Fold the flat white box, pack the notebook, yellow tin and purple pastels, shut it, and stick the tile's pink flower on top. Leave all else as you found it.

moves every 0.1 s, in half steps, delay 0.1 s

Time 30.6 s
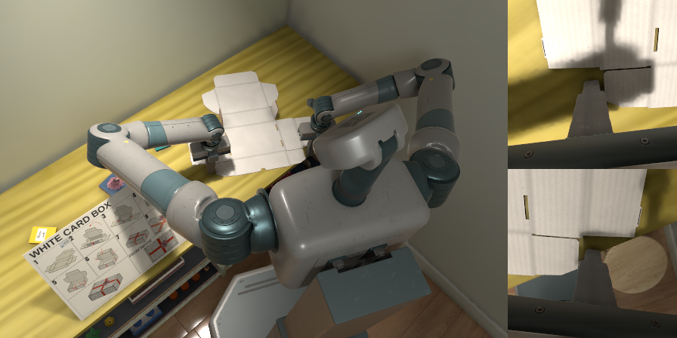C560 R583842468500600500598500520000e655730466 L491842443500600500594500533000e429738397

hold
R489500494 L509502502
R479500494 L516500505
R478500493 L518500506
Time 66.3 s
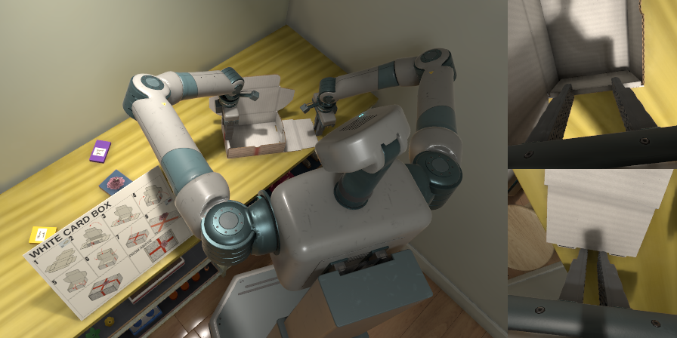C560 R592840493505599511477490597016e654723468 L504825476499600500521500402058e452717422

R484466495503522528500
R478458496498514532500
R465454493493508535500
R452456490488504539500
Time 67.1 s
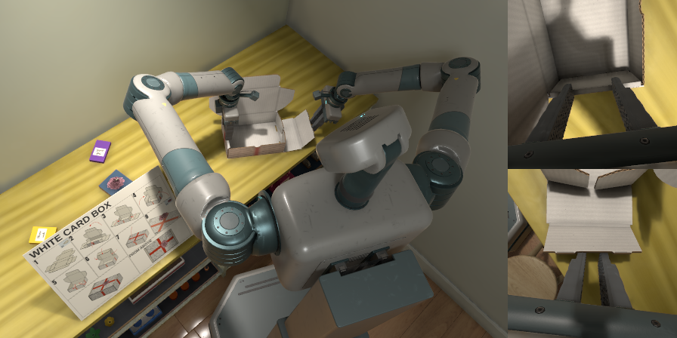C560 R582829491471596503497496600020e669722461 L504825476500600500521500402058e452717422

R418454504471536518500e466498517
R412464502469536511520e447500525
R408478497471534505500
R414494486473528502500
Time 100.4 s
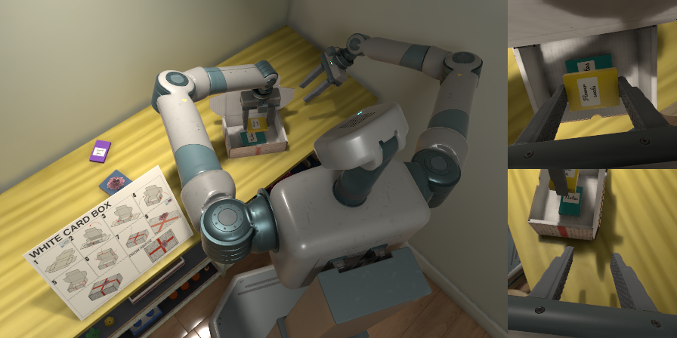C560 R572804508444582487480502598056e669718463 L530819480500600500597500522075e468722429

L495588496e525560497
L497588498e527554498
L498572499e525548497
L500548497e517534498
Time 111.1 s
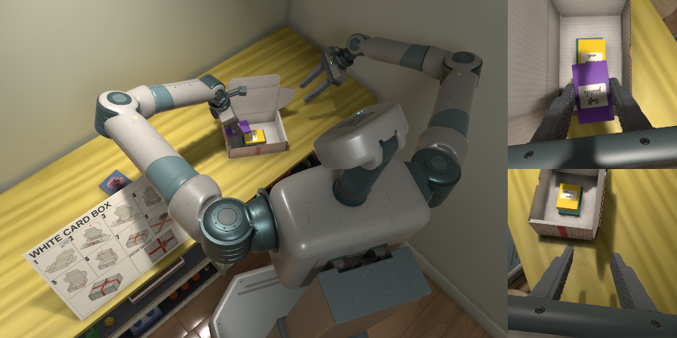C560 R572804508444582487480502598056e668718463 L520818476537592511530500405052e442721414

L554502512503514500500
hold
hold
L500496497500500500500
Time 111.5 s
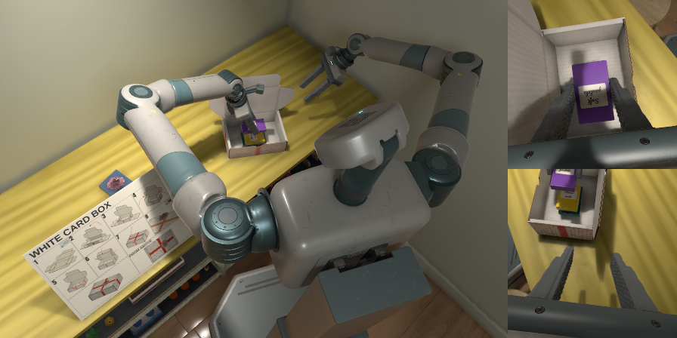C560 R572804508444582487480502598056e668718463 L529819479538592509522500403052e447723418

hold
hold
L498498499
L498508499
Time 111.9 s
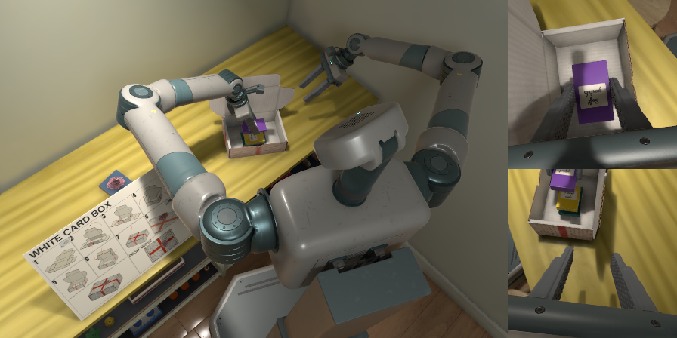C560 R572804508444582487480502598056e668718463 L529818479538592509522500403052e447723418

L498528499
L503550500
L507566501
L508566499
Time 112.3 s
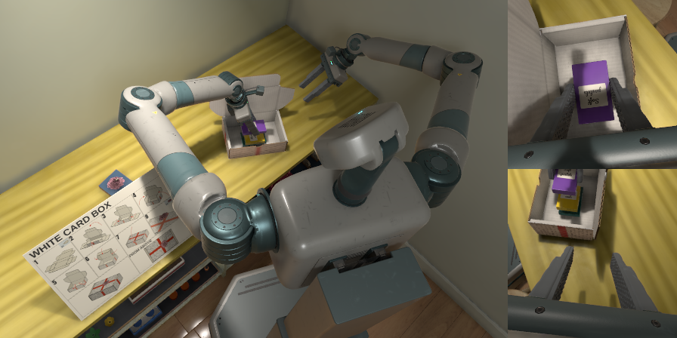C560 R572804508444582487480502598056e668718463 L529824479538592508522500402052e449728418

L507554498
L504536498
L502520497
L501508498500498500512
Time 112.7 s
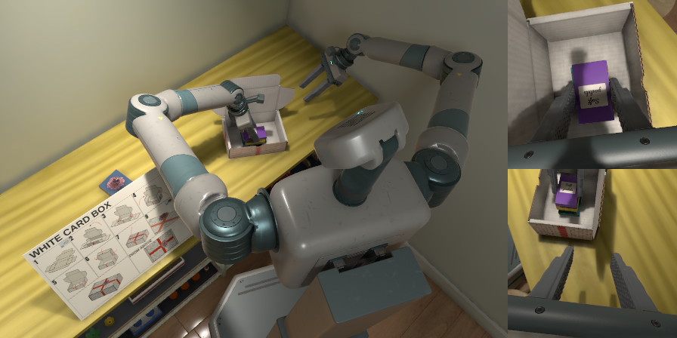C560 R572804508444582487480502598056e668718463 L531833479538592509522500403052e452733418

L500504497
hold
hold
hold
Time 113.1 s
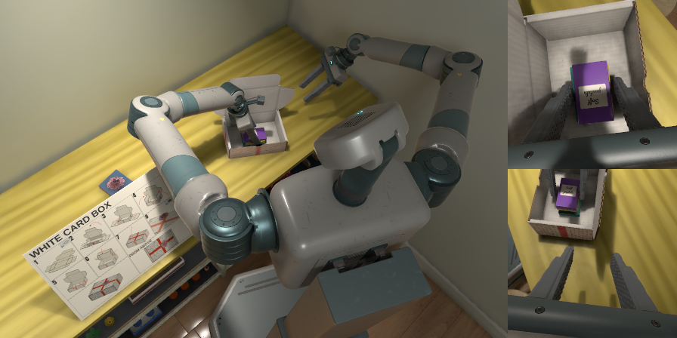C560 R572804508444582487480502598056e668718463 L531834479538592509523500403064e452734418

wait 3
L495498496e502498501
Le502498501
hold
hold
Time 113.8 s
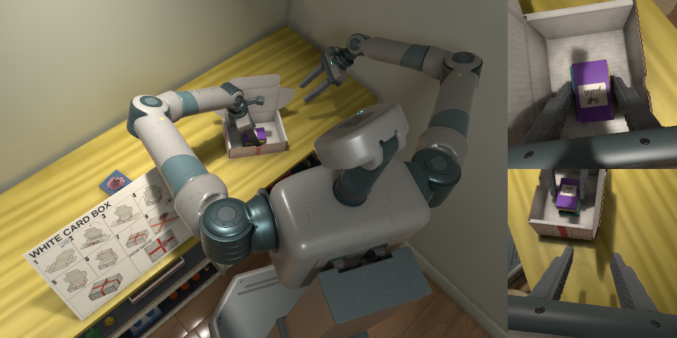C560 R572804508444582487480502598056e668718463 L530834479538592509523500403064e452733418

hold
L496470489
L490442480
L475408470501500498500e451442482
L456396463501500496500e432434467
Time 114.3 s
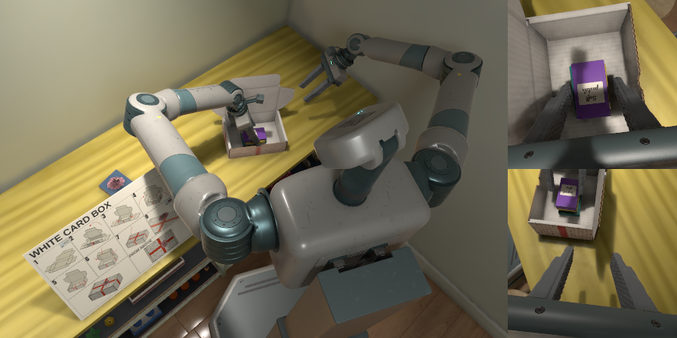C560 R572804509444582487479502598056e668718463 L529827477538592509523500403064e448728417

L422406464502500491500e414450445
L394428467501502488493e402474423
L373450471503502487500e401492409
L365458475502500484500e407502404
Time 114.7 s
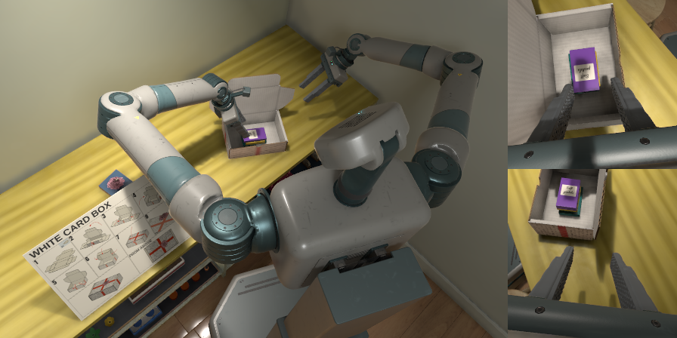C560 R572804508444582487479502598056e668718463 L514813472543590510523500403057e432721406

L365462475502500484500e417506405
L364460479502500484500e428506408
L369464499504500485500e449508429
L377468523503500487500
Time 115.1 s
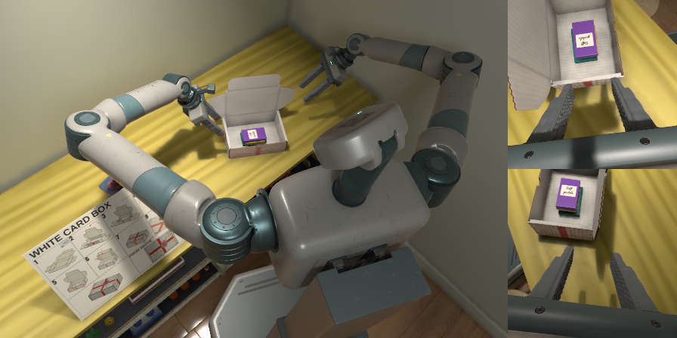C560 R572803508444582487480502598056e668718463 L492807469551585512523500403057e419721390

L400478566503500490500
L423486602
L441494624501500496500
L453496628e591524604
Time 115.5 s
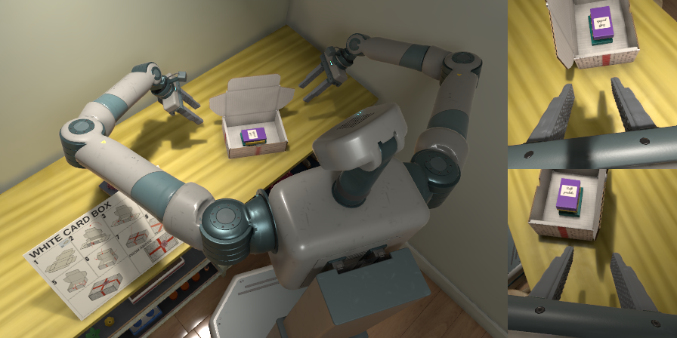C560 R572803508444582487480502598056e668718463 L476805483555583512523500403057e423725394

L475496610501500498500e591514597
L498496587e587510586
L509496553
L510496526
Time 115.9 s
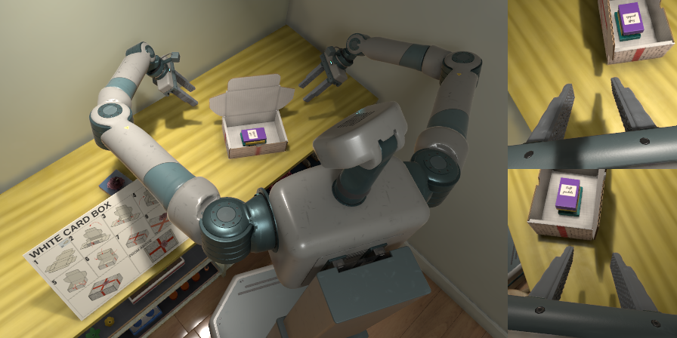C560 R572804509444582487480502598056e669718463 L474804499556582512522499403057e435727407

hold
hold
hold
hold
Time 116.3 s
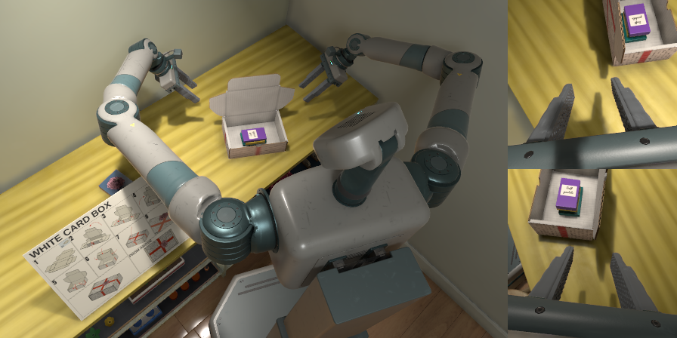C560 R572803508444582487480502598056e669718463 L474804500556582513523500403057e436727408

hold
R478498493500500500484
R451496487500498503500
R419496480
R399496477499498504500e437512525
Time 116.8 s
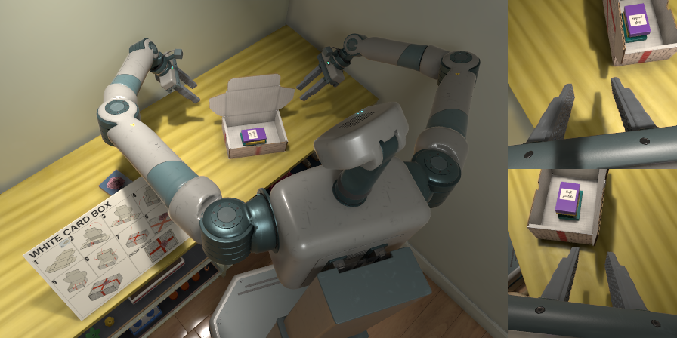C560 R566803507443581486479502598040e665719464 L474804500556582513523500403057e436727408

R387494475499498504500e428508527
R387494475499498507500e426510526
R403494477e431510522
R424496481499498504494e444508517 L504498498
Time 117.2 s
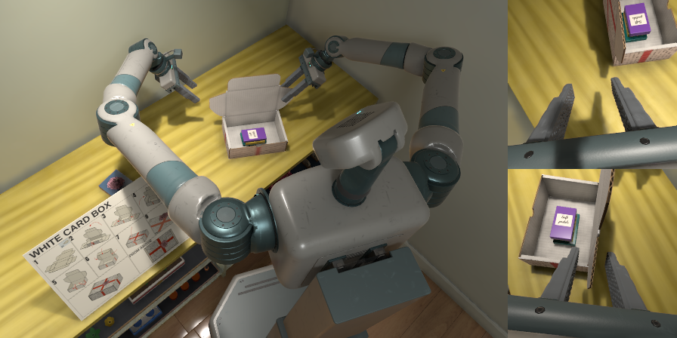C560 R548803503441580485478502597040e654720468 L474804500556582513523500403057e436727408

R453502486 L520498500
R472506491500500503466 L536500503498500499500
R488508496 L552498505
R495506496 L556498503
